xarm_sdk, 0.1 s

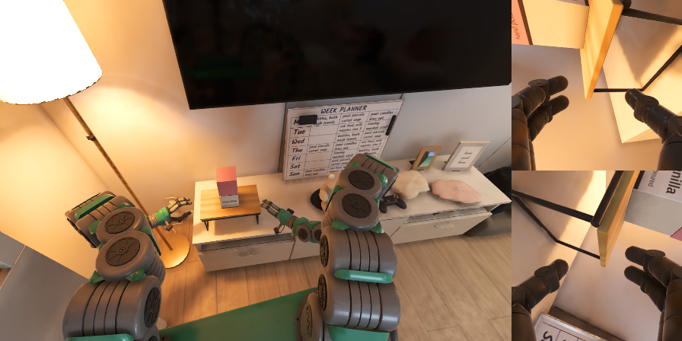R 583 -207 138, 81 51 -29, 6 42 90, 59, tips 0 -39 145, 12 37 146, -12 37 146. L 664 165 145, 38 -89 -24, -15 19 -97, 59, tips 0 39 145, 12 -38 146, -12 -38 146. Camera 27 -18 1050, 65 -16 -74, -23 -97 0
right.set_servo_cartesian([582.9, -207.3, 137.6, 108.0, 18.0, 128.2])
right.set_gripper_position(400)
right.move_thumb(0.0, -39.0, 145.2)
right.move_index(11.5, 37.5, 146.4)
right.move_middle(-11.5, 37.5, 146.4)
left.set_servo_cartesian([664.5, 164.6, 145.4, -103.8, -3.6, -155.8])
left.set_gripper_position(400)
left.move_thumb(0.0, 38.9, 145.4)
left.move_index(11.5, -37.6, 146.4)
left.move_middle(-11.5, -37.6, 146.4)

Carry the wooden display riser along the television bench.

right.set_servo_cartesian([582.9, -207.1, 137.5, 108.0, 18.0, 128.2])
right.set_gripper_position(403)
right.move_thumb(0.0, -39.3, 145.2)
right.move_index(11.5, 37.8, 146.4)
right.move_middle(-11.5, 37.8, 146.4)
left.set_servo_cartesian([654.8, 165.9, 140.9, -105.5, 3.1, -159.2])
left.set_gripper_position(398)
left.move_index(11.5, -37.9, 146.4)
left.move_middle(-11.5, -37.9, 146.4)
